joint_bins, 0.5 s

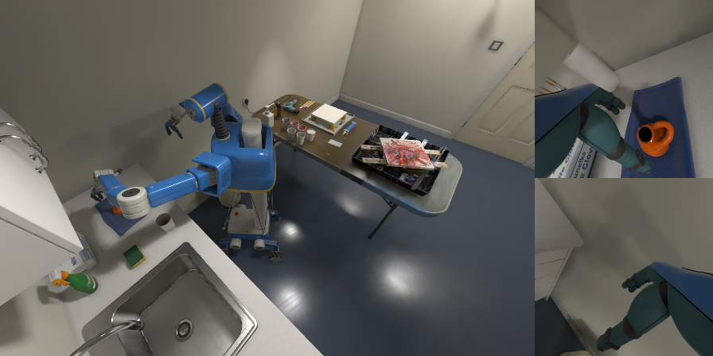R joints 63 72 -35 139 69 -111 92, 453 -209 350, 0 0 -100, 92 -38 0, 89, tips 15 -6 124, 21 98 127, 4 99 125. L joints 96 73 -96 96 77 -52 53, 669 271 288, 0 0 -100, -100 -4 0, 90, tips 15 6 125, 21 -99 126, 4 -100 126. Torso joints 601. Base. Camera -247 845 1171, 5 -65 -76, -100 -6 -2

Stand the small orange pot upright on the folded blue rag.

128 128 128 127 128 129 127 237 128 128 128 128 128 128 128 128 128 140 176 138 189 130 106 138 240 128 128 128 128 128 128 128 128 128 128 128 128 128
